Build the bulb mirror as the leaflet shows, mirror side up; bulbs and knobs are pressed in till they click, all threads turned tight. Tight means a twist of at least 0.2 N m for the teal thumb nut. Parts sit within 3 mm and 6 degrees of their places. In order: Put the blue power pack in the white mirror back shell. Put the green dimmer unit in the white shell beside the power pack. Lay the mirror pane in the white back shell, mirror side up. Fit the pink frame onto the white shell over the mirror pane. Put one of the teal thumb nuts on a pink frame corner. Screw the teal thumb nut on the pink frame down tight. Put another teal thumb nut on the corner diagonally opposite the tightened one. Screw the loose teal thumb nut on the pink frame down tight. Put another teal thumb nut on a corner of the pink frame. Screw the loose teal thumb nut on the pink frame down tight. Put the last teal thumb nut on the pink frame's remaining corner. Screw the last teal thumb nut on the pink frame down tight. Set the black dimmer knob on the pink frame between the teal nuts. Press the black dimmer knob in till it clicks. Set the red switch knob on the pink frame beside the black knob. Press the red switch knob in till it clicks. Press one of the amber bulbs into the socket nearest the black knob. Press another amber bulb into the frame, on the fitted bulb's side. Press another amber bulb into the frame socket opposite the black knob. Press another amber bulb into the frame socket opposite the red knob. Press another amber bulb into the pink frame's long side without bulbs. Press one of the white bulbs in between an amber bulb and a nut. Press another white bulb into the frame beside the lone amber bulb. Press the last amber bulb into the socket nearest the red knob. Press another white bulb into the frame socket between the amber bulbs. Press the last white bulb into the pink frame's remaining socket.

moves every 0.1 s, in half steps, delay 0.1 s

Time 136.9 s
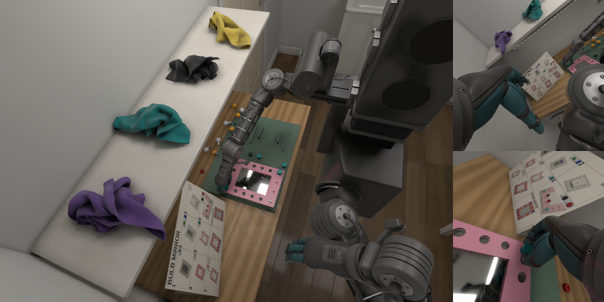C557 R470797390499600502443501418027t515526624i524568625m506568625r490540566e536703465 L538668280500600500593500464096t515512623i521394624m504394625r487393622e583697230

R499502498499446498500e519570487
R500500500499434498500e518578472
R500498500498424501500e506570453
R500500500498412501500e483548425
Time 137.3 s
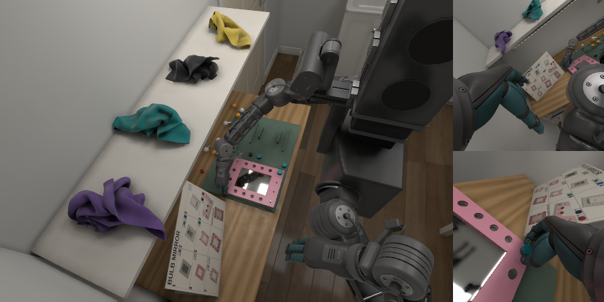C557 R469797390500600501481501402027t515526624i524568625m506568625r490540566e539715462 L538668280500600500593500464096t515512623i521394624m504394625r487393622e583697230

R498502501500398500500
R497500499500402500500
R497498499502416499500
R501500502503424501500
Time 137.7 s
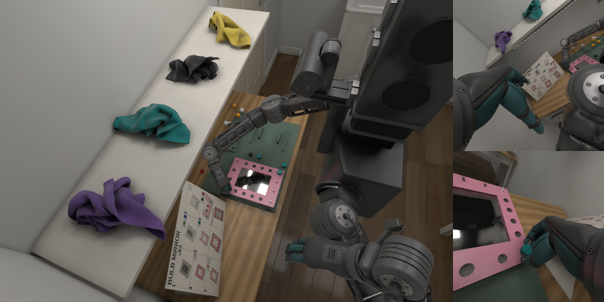C557 R469798390500600499547500412027t515526624i524568625m506568625r490540566e533721443 L538668280500600500593500464096t515512623i521394624m504394625r487393622e583697230

R498500501503442501500
R498498501503472501500
hold
hold
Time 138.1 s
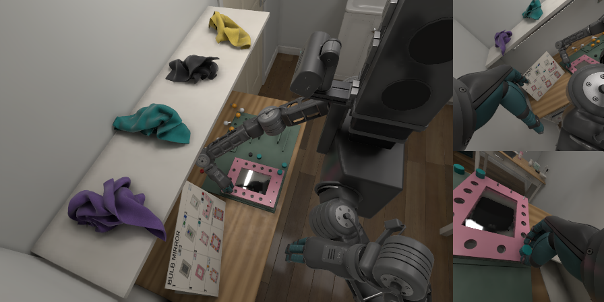C557 R470798389500600500573500431027t515526624i524568625m506568625r490540566e528717425 L538668280500600500593500464096t515512623i521394624m504394625r487393622e583697230

hold
hold
R500500500502502499500t500505500i500495500m500495500
R500500500502506499500
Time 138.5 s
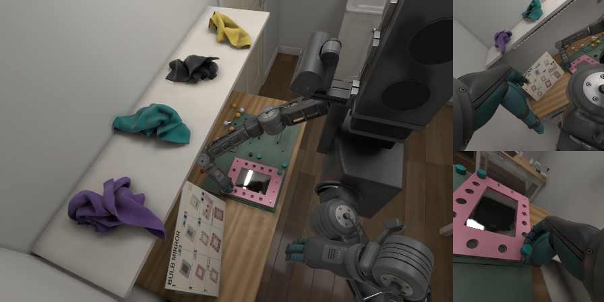C557 R469798390499600501573501431026t515526624i524568625m506567625r490540566e528717425 L538668280500600500593500464096t515512623i521394624m504394625r487393622e583697230

R500502500500518500500t500505500i500495500m500495500
R499502503500534500500t500501500i500499500m500499500
R499502503500562500500t501506498i499497499m500497499r500500499
R501500502500586500500t502511497i499494498m500494497r500500497
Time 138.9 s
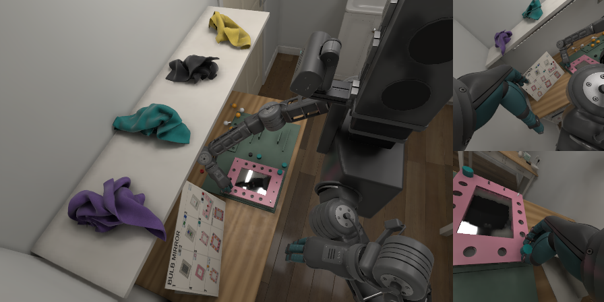C557 R469798390500600501559501419020t514529625i524565626m506564626r490540566e529719431 L538668280500600500593500464096t515512623i521394624m504394625r487393622e583697230

R503500503498598501500t502514496i498492498m500493497e554522625
R503500501499602503500r500500497
R501500502499598503500t503513496i499492498m500493497r500500497
R501500502498586501500
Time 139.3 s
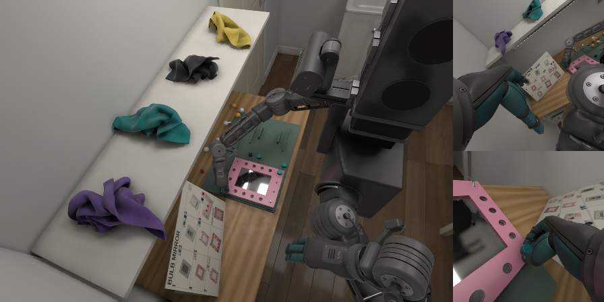C557 R469798390500600502502502400018t514531624i524564626m506563625r490540563e539723455 L538668280500600500593500464096t515512623i521394624m504394625r487393622e583697230

R502500499498576501500i499491497r500500497
R502500499500570500500e522498532
R502500499500568500500r500501497
R502500499501568502500
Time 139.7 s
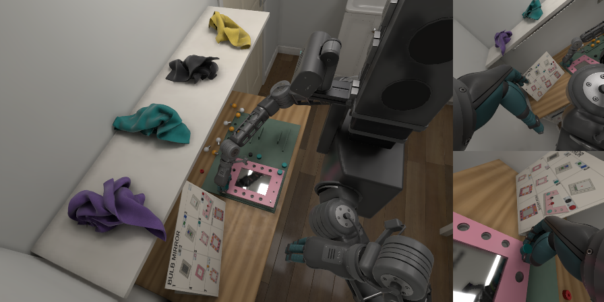C557 R469798390500600501442501418017t514531624i524564625m507563625r490540559e546722466 L538668280500600500593500464096t515512623i521394624m504394625r487393622e583697230

R502500499499568503500
R501500497501578502500t504513497r500501498
R501500497501588502500
R501498497501598502500
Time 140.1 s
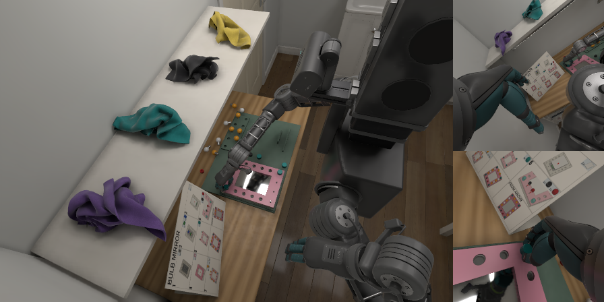C557 R470798390500600501409501459017t515531624i524564625m507563625r490542556e551728466 L538668280500600500593500464096t515512623i521394624m504394625r487393622e583697230

R499500498501608502500
R499500496501614502500e495552410
R499498496501616502500
R497498497503616501500
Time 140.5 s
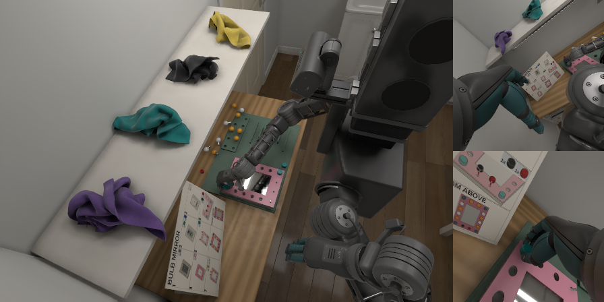C557 R470798390500600500406500534017t515531625i524564625m507562625r490542556e553741453 L538668280500600500593500464096t515512623i521394624m504394625r487393622e583697230

R497500497503616501500e468508384
R497500497503614501500e447474400
R497500499503614501500e434448411
R497498499503590501500e445448431
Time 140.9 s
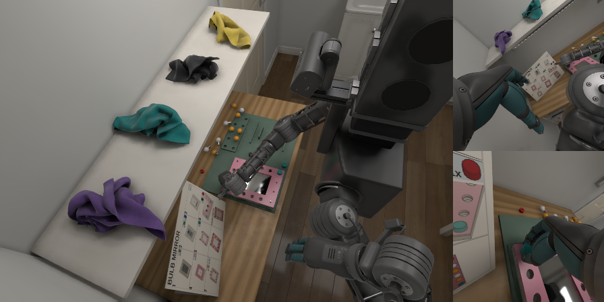C557 R470798390500600499453500588017t514531625i524563625m506562625r490542556e547742431 L538668280500600500593500464096t515512623i521394624m504394625r487393622e583697230

R498498501502546499500t505515495i498493498m499494498r500501500
R498498501502514499500
hold
hold
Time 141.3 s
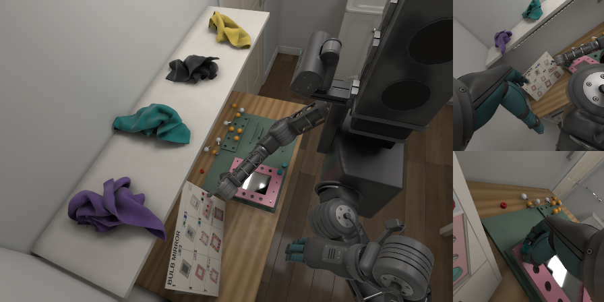C557 R470798389500600500492500600017t515531624i523564625m506562625r490543556e540736422 L538668280500600500593500464096t515512623i521394624m504394625r487393622e583697230

R498498501500498500500t502507498i500496499m500497499
R496498501500494500500t499500500i501500500m501500500e493492511
R496498501502482499500t500498500i500502500m500502500e489488523
R498498501502464499500t500496500i500504500m500504500
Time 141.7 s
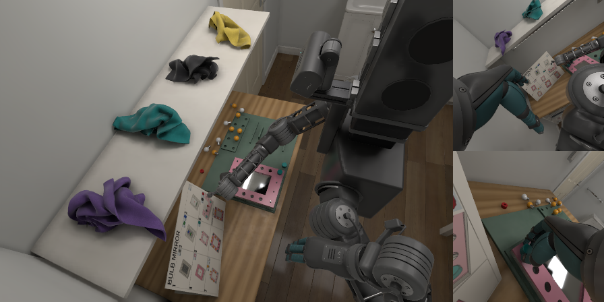C557 R470798389500600500490500599019t515530624i524564625m506562625r490543556e539735423 L538668280500600500593500464096t515512623i521394624m504394625r487393622e583697230

R500500500500432500500
R501502502500404500500i500501500
R501500502500390500500m500501500
R502500499499386498500m500501500r500498505e519474610
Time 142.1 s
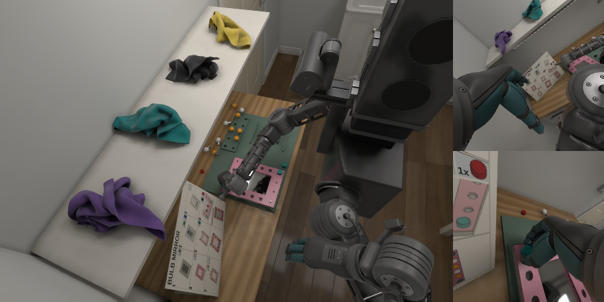C557 R469798390499600501447499585026t515526624i524568625m506566625r490543556e541735437 L538668280500600500593500464096t515512623i521394624m504394625r487393622e583697230

R503500501499386498500
R501500502499386498500i500501500r500499505e516452596
R501500502499386498500r500499505
R500498500497388499500m501501500e500438566
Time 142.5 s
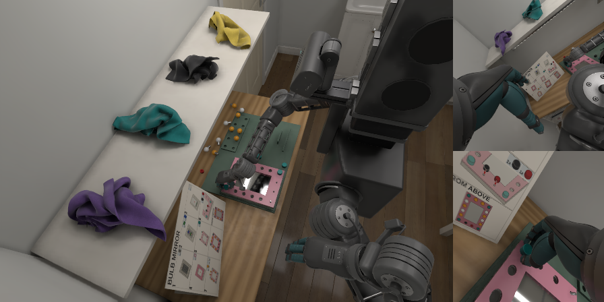C557 R470798389500600502400500509026t515526624i524567625m506567625r490541561e544728458 L538668280500600500593500464096t515512623i521394624m504394625r487393622e583697230

R500498500497402499500r500499503
R496498501497418499500r500500502
R497500499497426499500e470430506
R496498501497436499500
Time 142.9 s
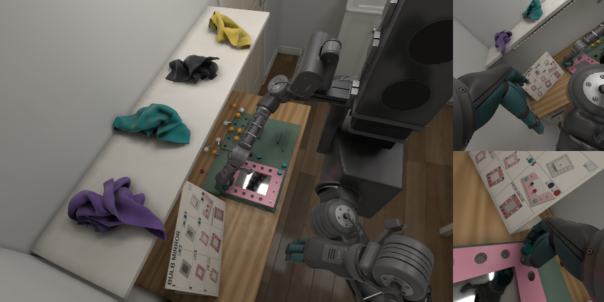C557 R470798389500600502417501444027t515526624i524568625m507568625r490540565e543716468 L538668280500600500593500464096t515512623i521394624m504394625r487393622e583697230

R495496504497446499500
R496498501499452498500
R496500499500452500500
R499500496500448500500e510546488
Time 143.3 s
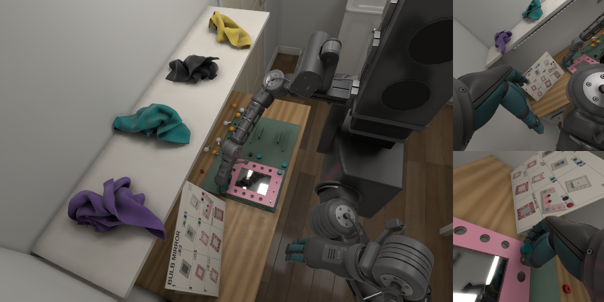C557 R469797390500600501445501417027t515526624i524568625m507568625r490540566e537706466 L538668280500600500593500464096t515512623i521394624m504394625r487393622e583697230

R500500500500438500500e516568479
R500500500500428500500e509572461
R500500500498418501500e495558438
R500500500499404498500
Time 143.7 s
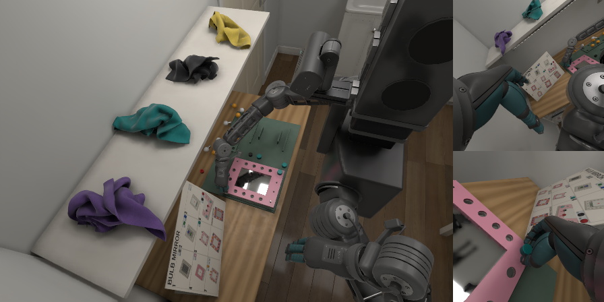C557 R469798390499600501488501401027t515526624i524568625m507568625r490540566e539718461 L538668280500600500593500464096t515512623i521394624m504394625r487393622e583697230

R498502501500398500500
R497500499500408500500
R500500500502422499500
R498498501503432501500
